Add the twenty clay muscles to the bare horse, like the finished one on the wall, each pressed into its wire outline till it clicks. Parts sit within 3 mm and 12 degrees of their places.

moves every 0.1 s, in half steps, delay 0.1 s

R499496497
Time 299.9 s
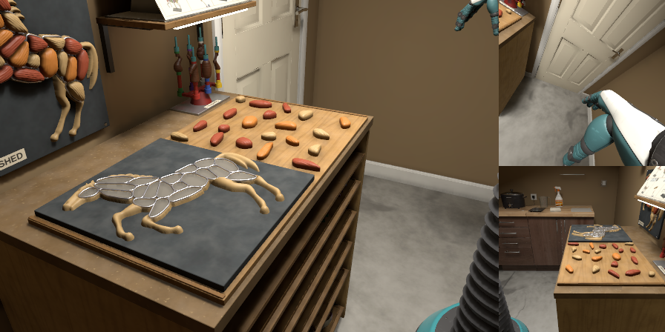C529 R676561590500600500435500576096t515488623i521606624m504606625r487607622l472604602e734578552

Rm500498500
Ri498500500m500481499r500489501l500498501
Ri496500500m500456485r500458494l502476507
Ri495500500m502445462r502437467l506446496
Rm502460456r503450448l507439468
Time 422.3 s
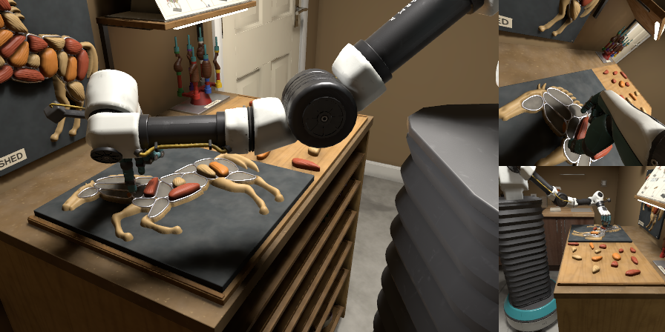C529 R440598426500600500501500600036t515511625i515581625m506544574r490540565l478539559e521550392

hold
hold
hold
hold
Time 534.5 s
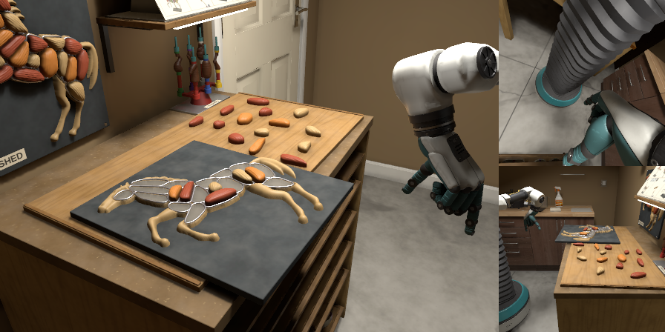C529 R574597395487598516563521425071t515488623i515605624m507544575r490540566l479539560e637546428

hold
hold
R499498497
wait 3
Ri500501500
Rt515508503i502507497m499500505r500500501
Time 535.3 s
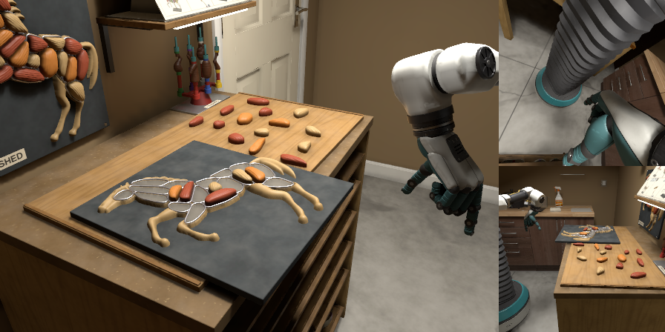C529 R574597395487598516563520425072t515488623i515605624m507544575r490540566l479539560e637546428

Rt546537498i505517492m498511531r500498514l500499504
Rt559568480i509530481m497554550r496523546l496507528
Rt539588460i509529479m498597528r492574548l487540544
Rt497581455i507524479m500596493r492604512l477574525
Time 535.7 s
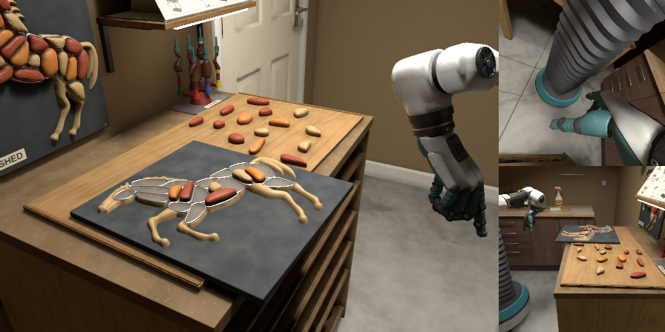C529 R574597395487598516563520425049t572536614i522627613m504574622r488548601l481542579e637546428

Ri504512488r496580484l484573497
Rt483521489i501504495m501515489r501526486l494535489
Rt491506498i499491507m500496503r501502497l500511492
Rt499500500i498470515m500477513r501490507l501499501
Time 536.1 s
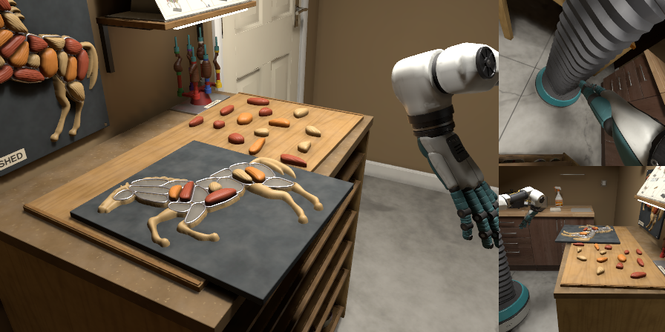C529 R574597395487598516563520425030t561601576i526641600m504650606r483638604l458614593e637546428

Rt501498502i497451509m500455512r502470511l504486506
Rt506495503i498452497m501446501r503452505l507466506
Rt504496502i499471492m500459493r503454496l507463500
Rt504497501r501474493l505472494
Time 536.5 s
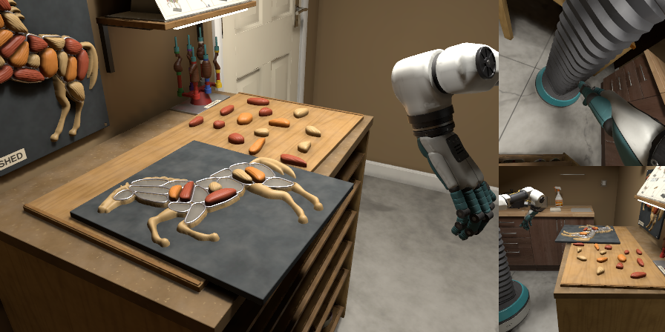C529 R574597395487598516563520425000t563598579i523586608m505595616r486597613l464590599e637546428

Rt501498501i500497498m500494497
Rr500496498l501495497
Rl501497498
B502494506
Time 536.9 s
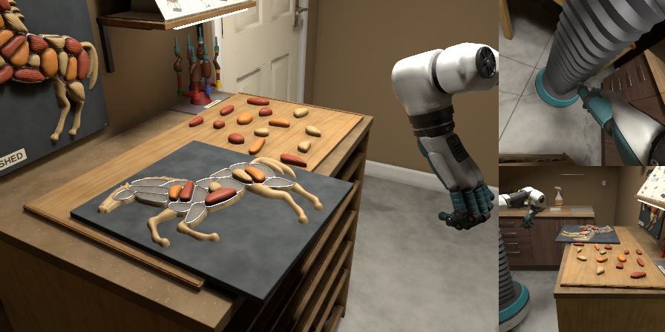C529 R574597395487598516563520425000t564596580i523581605m505584611r487579607l468570592e637546428

Rl500499499 B506483517
B510470530
B514460540
B518452548
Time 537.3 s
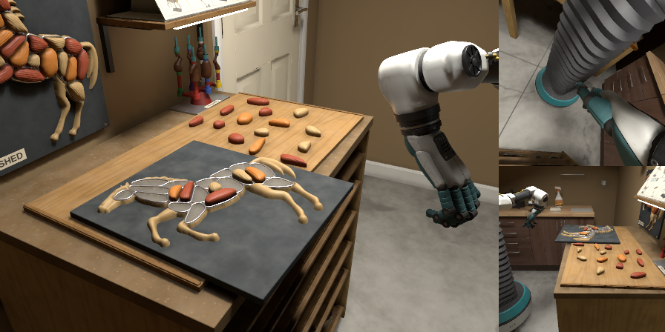C529 R567597396486598515567521429000t564596580i523581605m505584611r487578606l468568591e629546432

B520447553
B521445555
B520447554
B518452550
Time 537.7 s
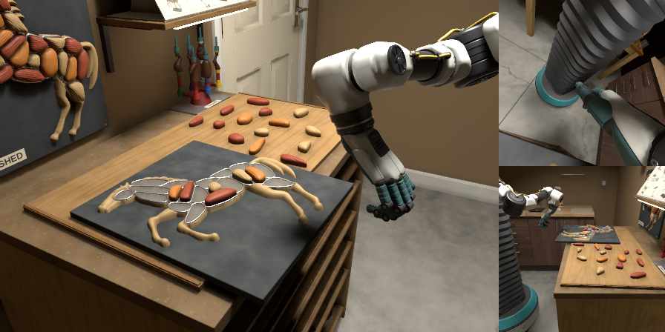C529 R542598401484598512577520440000t564596580i523581605m505584611r487578606l468569591e601546444

B515459543
B512468533
B508479521
hold
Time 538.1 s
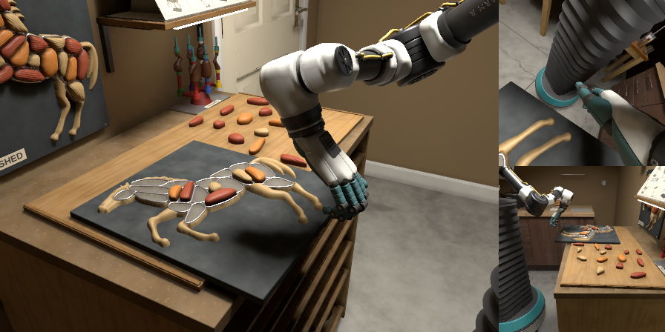C529 R525598400483598511584520449000t564596580i523581605m505584611r487578606l468569591e576546450

hold
hold
hold
hold
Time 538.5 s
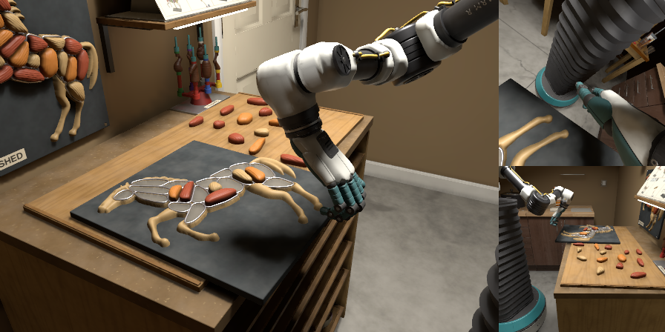C529 R525597399482598511584521450000t564596580i523581605m505584611r487578606l468569591e573546450

hold
hold
hold
hold
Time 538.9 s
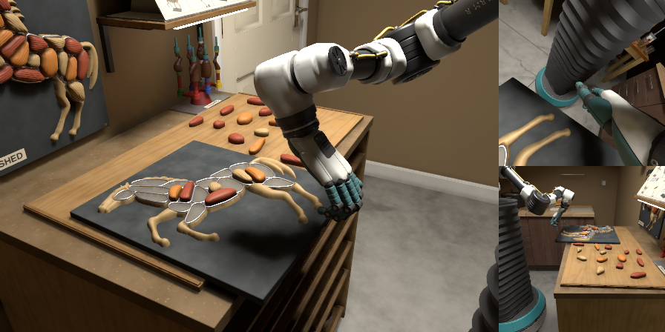C529 R524598400483598511584520450000t564596580i523581605m505584611r487578606l468569591e573546451

hold
hold
R501500498
R498514499
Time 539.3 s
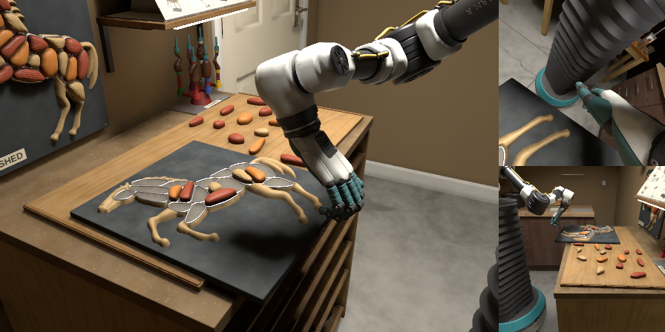C529 R524597400482598511584520450000t564596580i523581605m505584611r487578606l468569591e573546451

R496532500
R491550501
R489562500500502500500
R491560501
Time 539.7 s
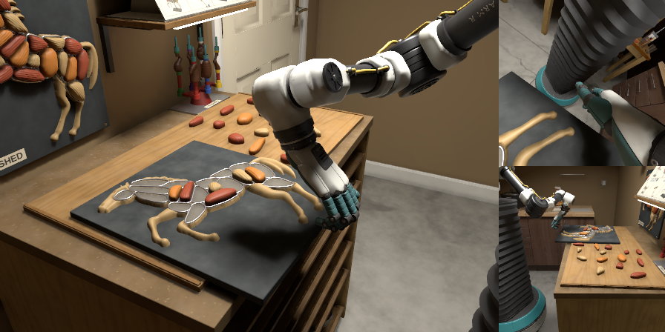C529 R523605400483598510584520450000t564596580i523581605m505584611r487578606l468569591e575551447

R493552502
R496542500
R496536500
R490522505
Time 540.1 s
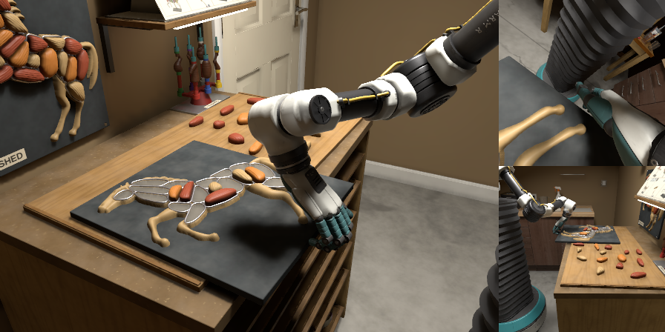C529 R521615400483598510584520449000t564596580i523581605m505584611r487578606l468569591e577558440

R484510509
R479500511
R476498512502502501500
R475496514l500496500
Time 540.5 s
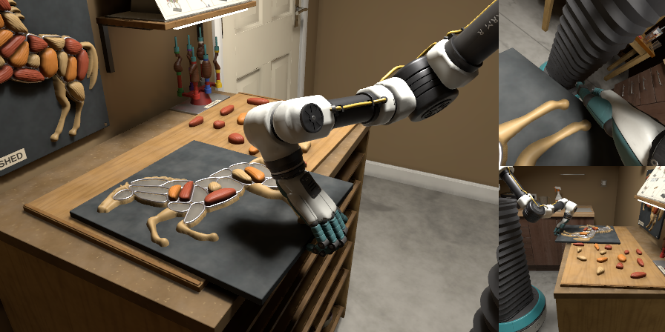C529 R519617401483598510584520450000t564596580i523581605m505584611r487578606l468573591e577559437

R478492513
R480486512
R486482509l500491499
R489478506l500489498
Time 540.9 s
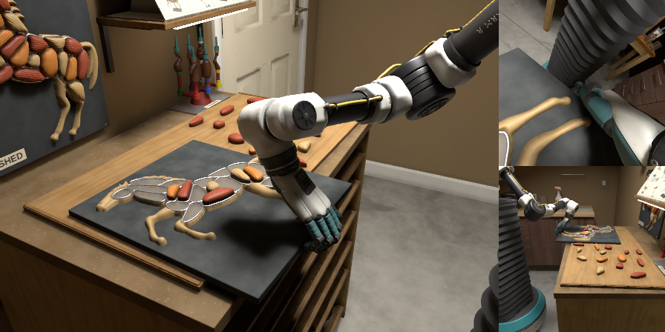C529 R517616403482598510584520450000t564596580i523581605m505584611r487578606l468577593e575558437

R492474505l501487497
R492470503i500499500r500500499l501487496
R492470503l502486495
R490474505i500498500r500499499l501486495
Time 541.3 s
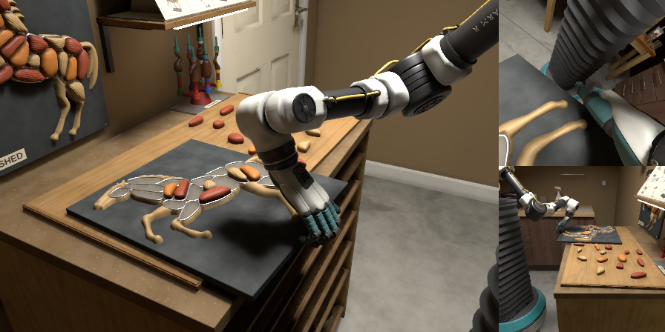C529 R517613403482598511584521450000t564596580i523581605m505584611r487579606l467573593e574557438

R490478505r500498499l501495498
R484484507l500505502
R481488510r501495499l500507503
R479490511i499495498
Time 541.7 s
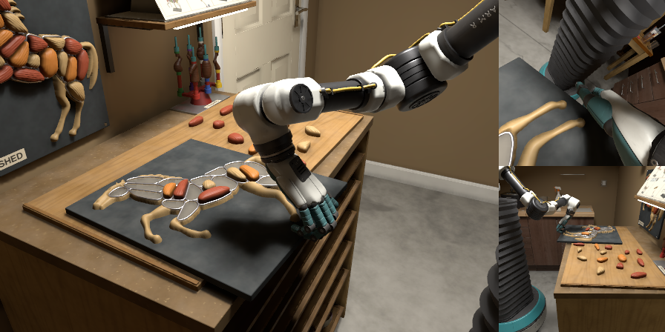C529 R515610404483598511584520449000t564596580i523584606m505585612r486583606l469565590e573555440

R476490512i499493498r501492498
R479490511i499492497m500497499r500491498
R481492510i500491497r500490498
Ri500491497r501490498
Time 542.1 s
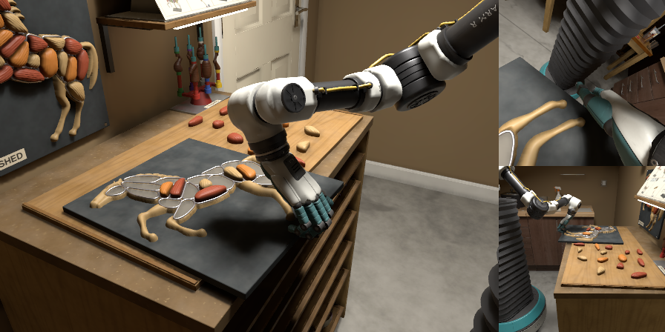C529 R513610405483598511584520449000t564596580i523584605m505586611r487583607l469568591e571555439

Ri500491497m500497499r501489497
Ri500491498
Ri500491498r500490497
R492490503r500491497
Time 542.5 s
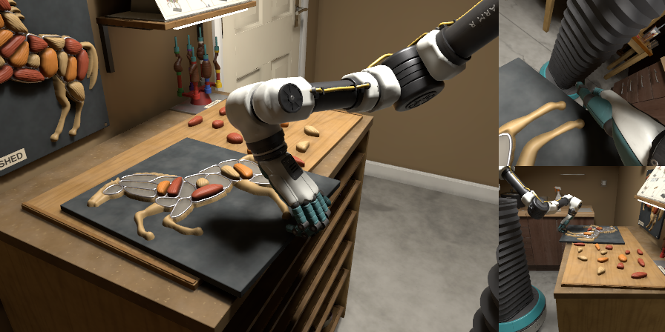C529 R512610406483598511584520449000t564596580i523581605m505583610r487579606l469568591e571555439

Rm500501501
Rr501492496
R489490506
R480490512
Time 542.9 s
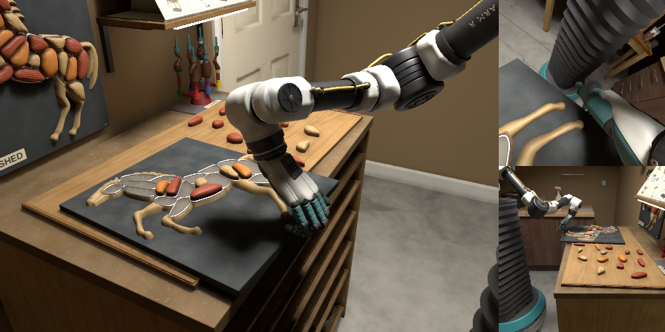C529 R512610406483598511584520449000t564596580i523579605m505584611r487577605l469568591e570555439

R475490516
R469492518r500493498
R468492522
R465492523r500491498
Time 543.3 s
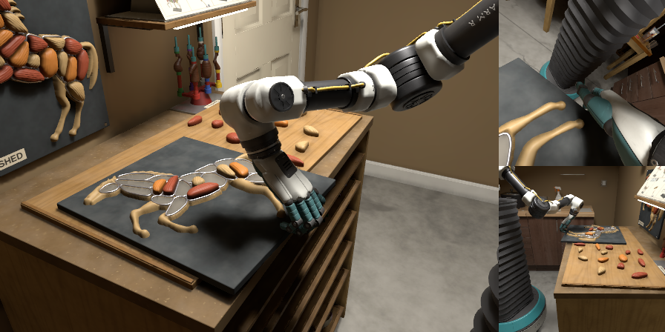C529 R510610407483598510584520449000t564596580i523581605m505584611r487579605l469568591e569554438

R465492523
R468494522
R475494516i500491497r500490497
R483492511
